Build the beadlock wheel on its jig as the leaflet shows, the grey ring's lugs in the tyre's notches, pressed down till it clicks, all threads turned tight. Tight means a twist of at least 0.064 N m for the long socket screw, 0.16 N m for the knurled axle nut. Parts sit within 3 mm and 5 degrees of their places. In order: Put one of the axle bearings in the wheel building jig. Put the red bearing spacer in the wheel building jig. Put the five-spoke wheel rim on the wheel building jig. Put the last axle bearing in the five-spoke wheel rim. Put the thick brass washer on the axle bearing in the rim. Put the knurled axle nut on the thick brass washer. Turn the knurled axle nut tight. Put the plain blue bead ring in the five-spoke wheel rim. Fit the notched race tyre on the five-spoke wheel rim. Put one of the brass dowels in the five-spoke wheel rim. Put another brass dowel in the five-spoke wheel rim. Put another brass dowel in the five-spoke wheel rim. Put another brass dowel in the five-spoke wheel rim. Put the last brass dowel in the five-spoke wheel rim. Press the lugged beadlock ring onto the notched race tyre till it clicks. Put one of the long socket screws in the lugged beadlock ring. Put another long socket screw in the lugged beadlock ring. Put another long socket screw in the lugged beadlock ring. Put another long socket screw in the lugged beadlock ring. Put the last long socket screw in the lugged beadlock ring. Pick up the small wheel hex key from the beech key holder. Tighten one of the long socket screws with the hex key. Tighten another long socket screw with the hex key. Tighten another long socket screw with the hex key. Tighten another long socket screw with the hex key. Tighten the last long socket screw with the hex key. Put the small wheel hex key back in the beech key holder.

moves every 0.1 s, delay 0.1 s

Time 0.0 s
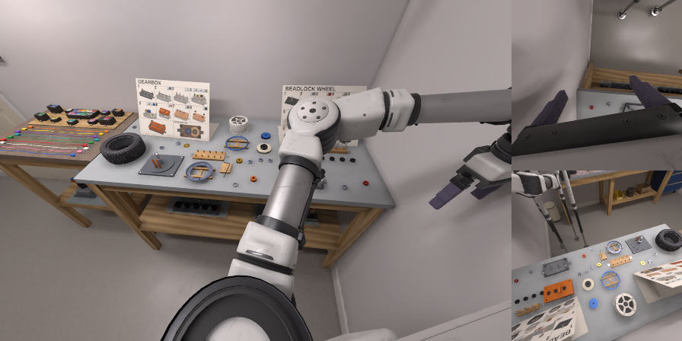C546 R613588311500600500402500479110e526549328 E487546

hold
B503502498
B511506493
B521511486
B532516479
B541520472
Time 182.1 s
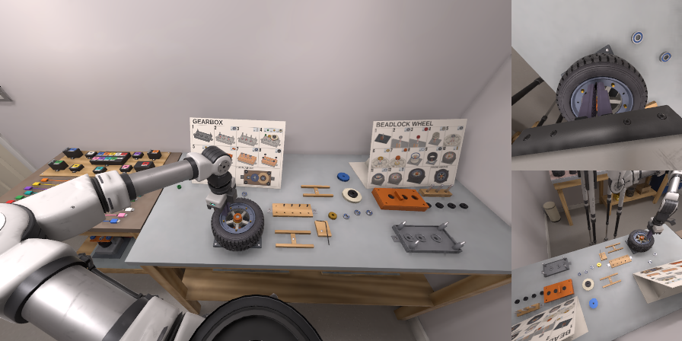C542 R473636346501600500534500594004e416556279 E500542

hold
R500503500
R500506500
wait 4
R500501500500500500513
hold
hold
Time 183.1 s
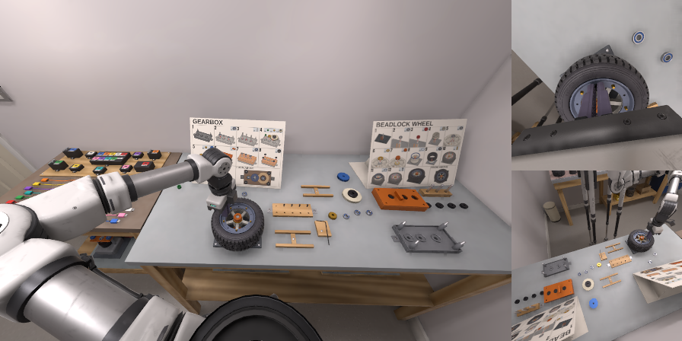C542 R473637347501600500534500594004e416557280 E500542

hold
hold
hold
R500497500500501500500
R500491500500503500500
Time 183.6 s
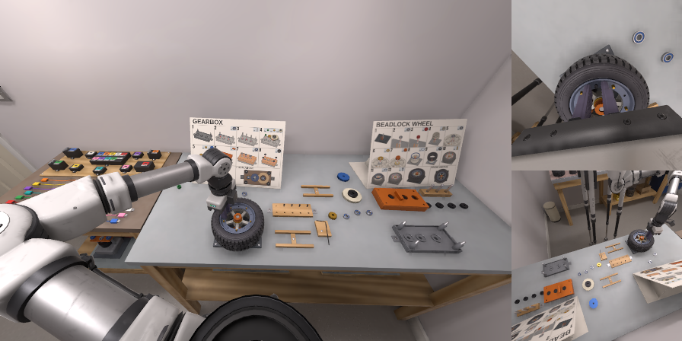C542 R473637346501600500534500594017e416557280 E500542

R509488503500504500500
R525488509500504500500
R539492515500504500500e515501535
R546497518500504500500
R549500518500503500500
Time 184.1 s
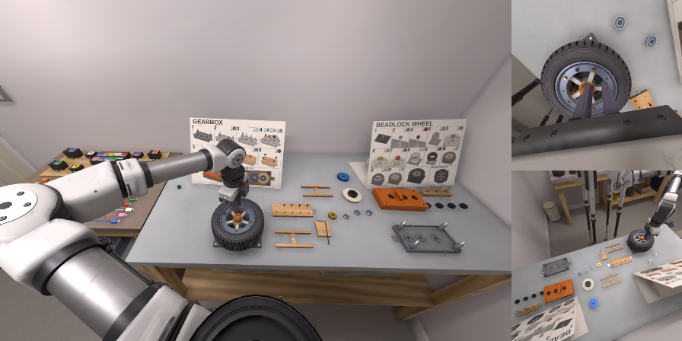C542 R485632351500600500541500591017e420556287 E500542

R549500518500503500500
R548502518500504500500
R547506518500504500500
R545513517500504500500
R542522516501504499500
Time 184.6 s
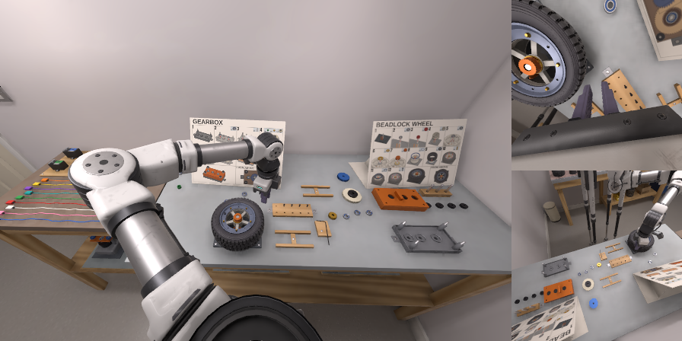C542 R511634360500600499547501588017e435557310 E500542

R540528515501504499500
R538531515500504500500
R530527512500503500500
R515520505
R502514501
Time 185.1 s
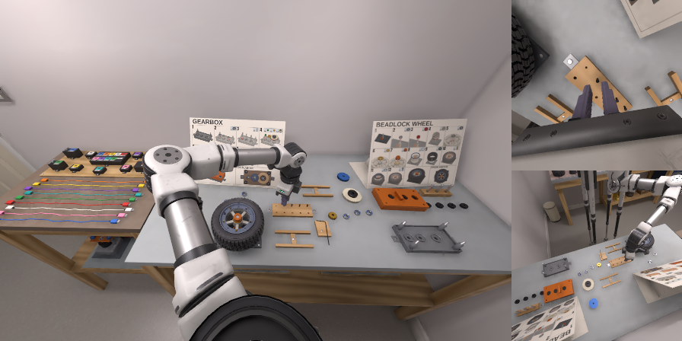C542 R530648367500600499552501585017e452566326 E500542

R499512500
R500509500
R500505500
hold
hold
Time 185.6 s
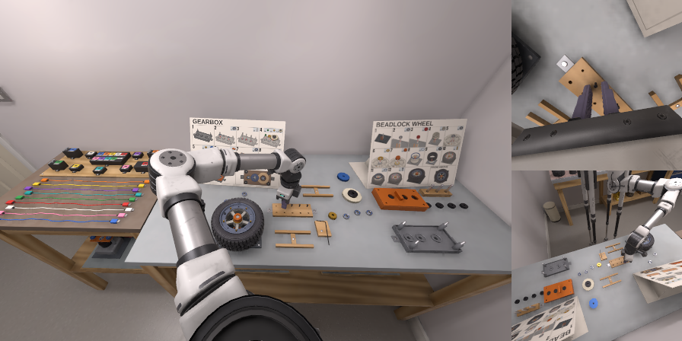C542 R530653367500600499552500585017e453569327 E500542

hold
R500500500500501500482
hold
hold
hold
hold
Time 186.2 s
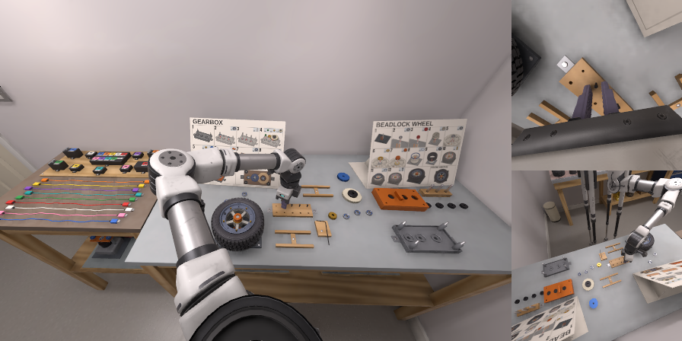C542 R530653367500600499553500585017e453569327 E500542

hold
hold
hold
R500495500500505500500
R500485500500514500500
R491475497500521500500
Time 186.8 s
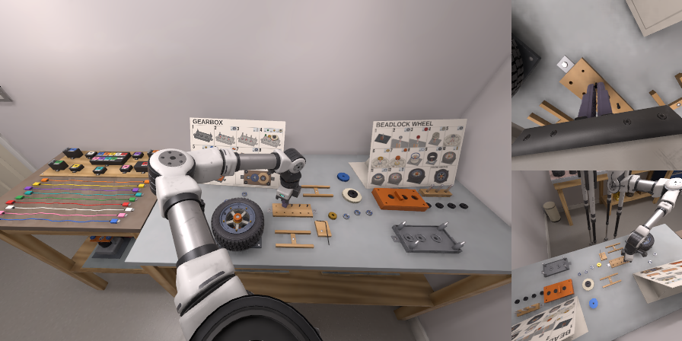C542 R530652367500600499555500583005e453569327 E500542

R476469493500523500500
R465466490500523500500e468485474
R462465488500523500500
R460469488500523500500
R458475488500523500500
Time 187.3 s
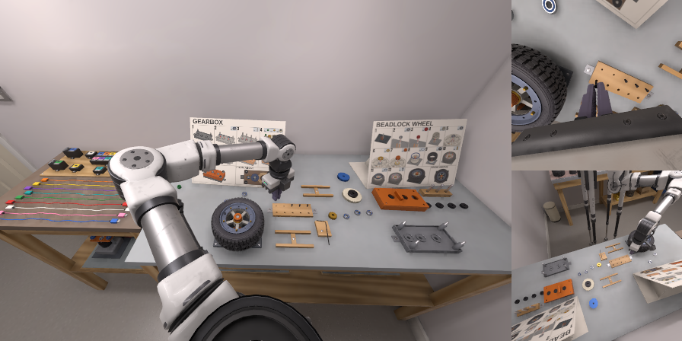C542 R517636363501600500584500554005e441561317 E500542

R455483487499524501500
R452492485499524501500
R451499485500523500500
R453504486500523500500
R464508490500518500500
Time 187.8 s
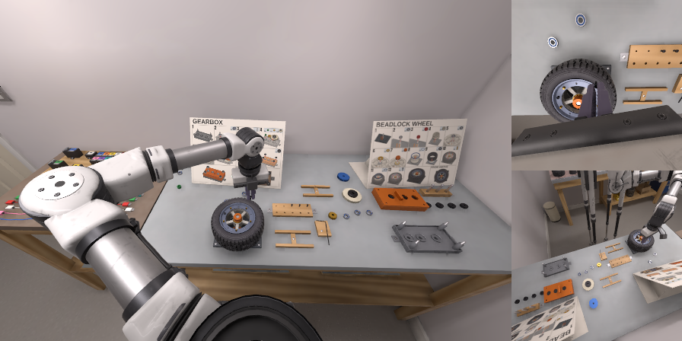C542 R492628356500600500599500514005e424559297 E500542

R483512495500509500500
R496512499
R501507500
hold
hold
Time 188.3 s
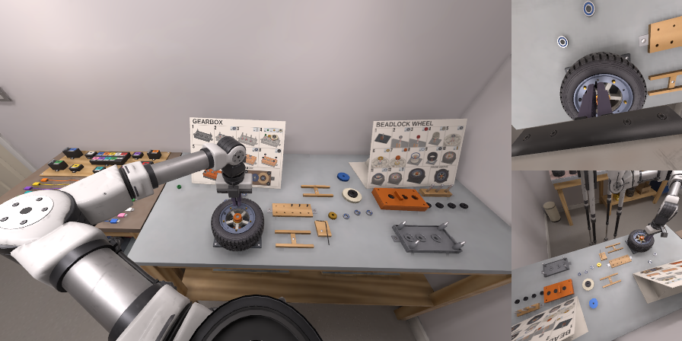C542 R483633354501600500600499497005e419562290 E500542

hold
R502501501
R503502501500500499500
R502503500
R500503500
R500503500
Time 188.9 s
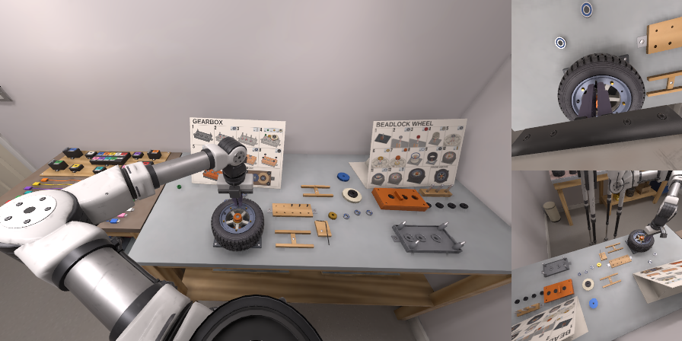C542 R484633354502600500600498497005e419563291 E500542

R500504500
R500504500
R500503500
hold
hold
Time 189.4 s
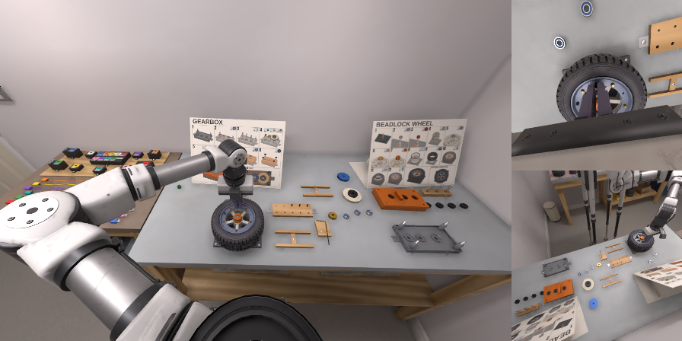C542 R484635354502600500600498497005e419564291 E500542

hold
R500504500
R500506500
R500505500
hold
hold
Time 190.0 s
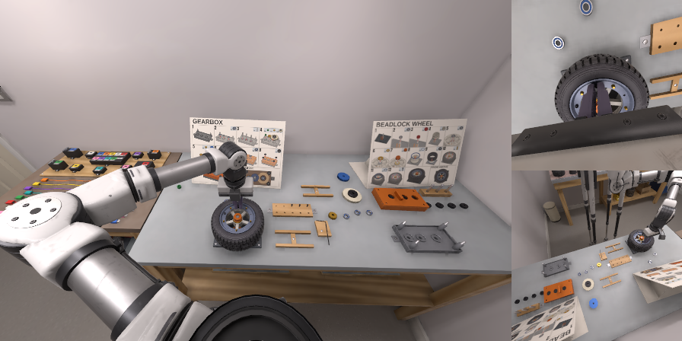C542 R484637354502600500600498497005e419564291 E500542

R500500500500500500513
hold
hold
hold
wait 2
R500497500500506500500
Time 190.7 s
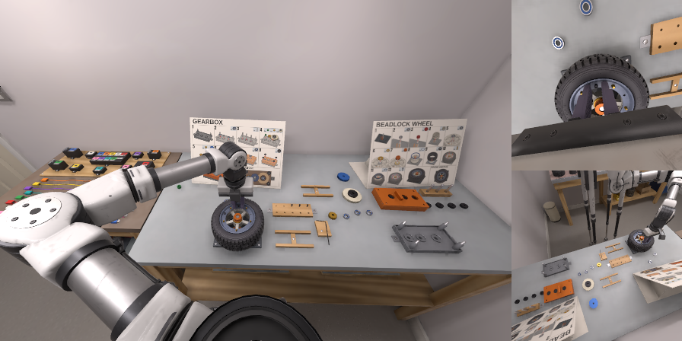C542 R484637354502600500600498497018e419564291 E500542

R500491500500518500500
R510488502500526500500e504502508
R528489507500528501500
R543493512500528501500
R551497514500528501500
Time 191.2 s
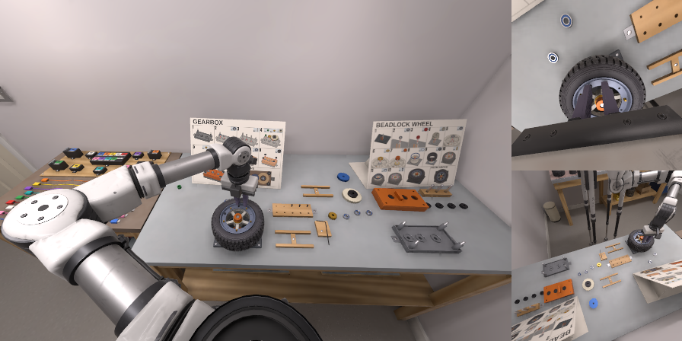C542 R489633355501600500594499465018e422565295 E500542

R553502514500527500500
R551509513500527500500
R549517513500528500500
R548523513500528500500
R547526513501528499500
